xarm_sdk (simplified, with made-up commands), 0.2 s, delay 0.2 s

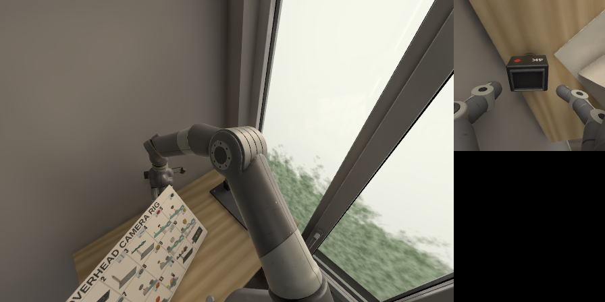R 525 492 123, -2 15 -99, -94 -35 -3, 84, tips 0 -54 176, 30 125 157, 0 52 178, -30 125 157. Base. Camera 24 162 831, 76 5 -65, 7 -100 0
arm.set_servo_cartesian([524.9, 492.2, 123.1, -178.3, 8.7, -69.5])
arm.set_gripper_position(467)
arm.move_thumb(0.0, -54.5, 175.6)
arm.move_index(30.3, 124.6, 157.1)
arm.move_middle(0.0, 52.4, 178.3)
arm.move_ring(-30.3, 124.7, 156.8)
base.move(0.0, 0.0, 0.0)

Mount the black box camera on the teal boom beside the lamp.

arm.set_servo_cartesian([527.2, 494.3, 85.7, -178.4, 8.9, -69.6])
arm.set_gripper_position(470)
arm.move_thumb(0.0, -54.4, 175.6)
arm.move_index(30.3, 124.5, 157.2)
arm.move_middle(0.0, 52.1, 178.3)
arm.move_ring(-30.3, 124.6, 156.8)
base.move(-0.2, 0.0, 0.0)
